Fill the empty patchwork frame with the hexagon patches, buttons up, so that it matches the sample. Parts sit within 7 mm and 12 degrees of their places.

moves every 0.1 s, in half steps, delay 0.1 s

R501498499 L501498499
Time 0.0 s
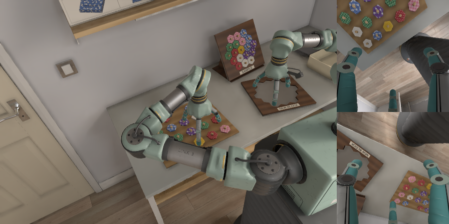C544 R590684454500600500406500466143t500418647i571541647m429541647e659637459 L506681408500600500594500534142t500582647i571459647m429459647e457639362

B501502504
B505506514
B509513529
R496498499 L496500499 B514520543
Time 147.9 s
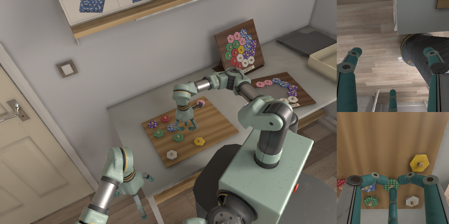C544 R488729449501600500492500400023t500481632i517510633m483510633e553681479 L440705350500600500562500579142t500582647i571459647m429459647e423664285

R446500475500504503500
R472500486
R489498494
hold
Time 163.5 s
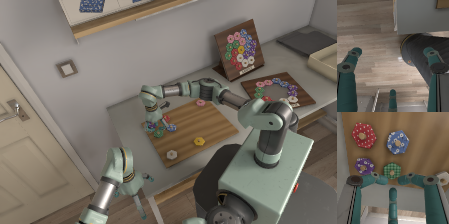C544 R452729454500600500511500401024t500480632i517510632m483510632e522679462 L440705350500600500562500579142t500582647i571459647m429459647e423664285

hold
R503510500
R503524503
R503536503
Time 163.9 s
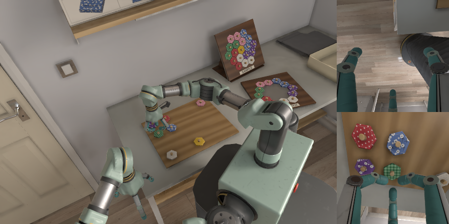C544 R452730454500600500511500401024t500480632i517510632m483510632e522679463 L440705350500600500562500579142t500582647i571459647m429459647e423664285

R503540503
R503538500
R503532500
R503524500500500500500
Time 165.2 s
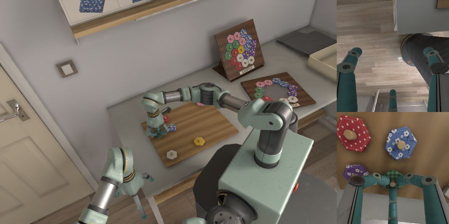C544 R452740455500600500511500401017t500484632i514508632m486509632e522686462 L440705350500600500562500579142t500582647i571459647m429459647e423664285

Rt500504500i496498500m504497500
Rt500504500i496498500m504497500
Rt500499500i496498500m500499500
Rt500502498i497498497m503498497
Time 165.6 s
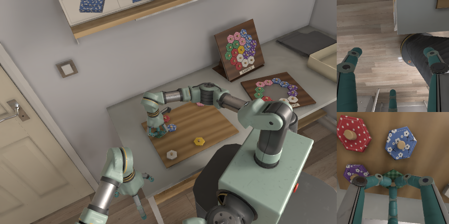C544 R452740455500600500511500401010t500488633i511507633m489507633e522686462 L440705350500600500562500579142t500582647i571459647m429459647e423664285

Rt500505496i493496494m507496494
Rm508496494
R503496500i495497496
R504482499m507497496
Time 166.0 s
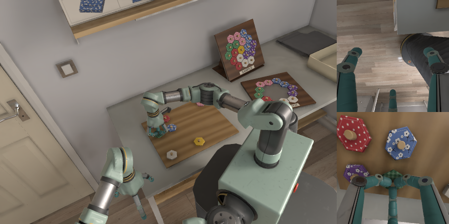C544 R452740455500600500511500401008t500488631i510506632m489506632e522686462 L440705350500600500562500579142t500582647i571459647m429459647e423664285

R506466500
R523450508
R545444517
R579450533
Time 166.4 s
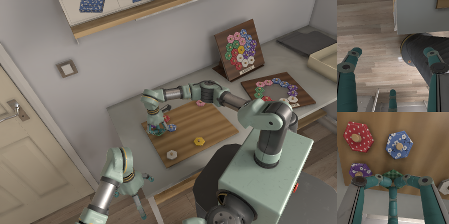C544 R453735455500600500511500401008t500488631i510506632m490506632e523683463 L440705350500600500562500579142t500582647i571459647m429459647e423664285

R608460544500498500500
R631478556
R643488560
R652496562499498499500t500505497i493496495m507495495
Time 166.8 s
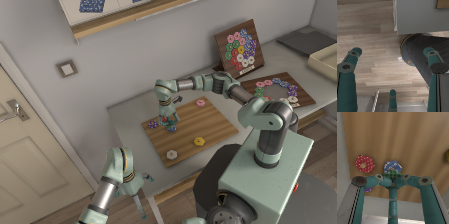C544 R471729463500600500512500401008t500488631i510506632m490506632e537680472 L440705350500600500562500579142t500582647i571459647m429459647e423664285

R653498564t500504498i494497496m506496496
R655498562
R652498562500498500500m507496495
R652498562m506496496
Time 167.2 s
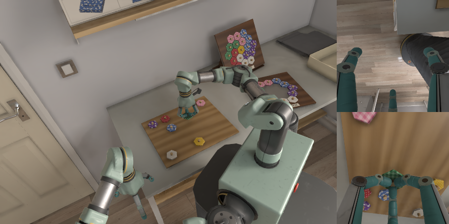C544 R496729474500600500513500401008t500488632i510506632m489506632e563679481 L441705350500600500562500579142t500582647i571459647m429459647e423664285

R652498562500496500500
R652498562
R650496561
R650496561500498497500
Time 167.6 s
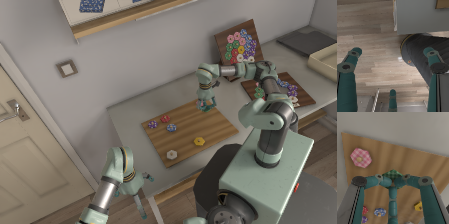C544 R522729485499600500514500401008t500488632i510506632m489506632e589678482 L441705350500600500562500579142t500582647i571459647m429459647e423664285

R650498561
R650498561
R652498562500498500500
R652496562
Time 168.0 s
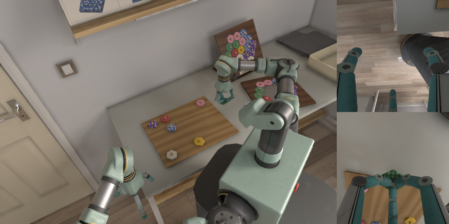C544 R547729495500600500515500401008t500488632i510506632m489506632e612675477 L441705350500600500562500579142t500582647i571459647m429459647e423664285

R652496562500498500500
R650498561501498499500
R650498561501496499500
R650496561e558488459
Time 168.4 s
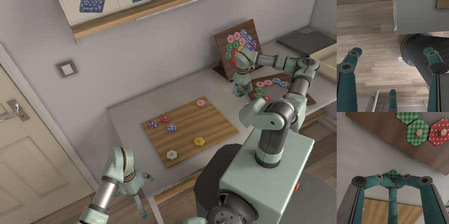C544 R572729506500600499517500401008t500488632i510506632m489506632e629672468 L441705351500600500562500579142t500582647i571459647m429459647e423664285

R650496561e548494466
R645502558
R636508556501498499500
R619518547i495496496
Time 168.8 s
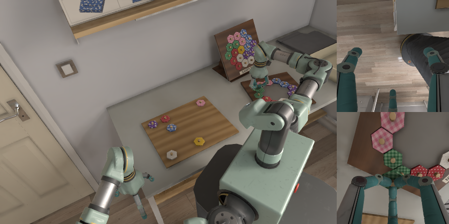C544 R597729517500600499518500402008t500488632i510506632m489506632e638670461 L441705351500600500562500579142t500582647i571459647m429459647e423664285

R599522539501498499500
R570522526
R544518515
R521510507
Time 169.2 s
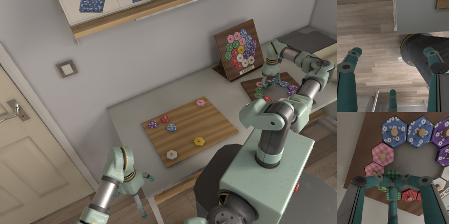C544 R613733524500600500519500402008t500488632i510506632m490506632e640669459 L441705351500600500562500579142t500582647i571459647m429459647e423664285

hold
hold
hold
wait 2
R499496496
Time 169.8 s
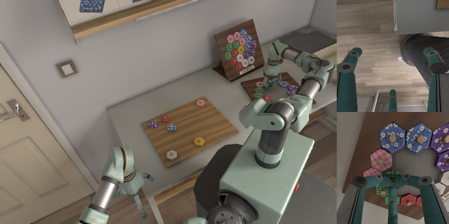C544 R615735525500600500519500402008t500488632i510506632m490506632e640669459 L441705351500600500562500579142t500582647i571459647m429459647e423664285

R496496496
hold
hold
R499496496
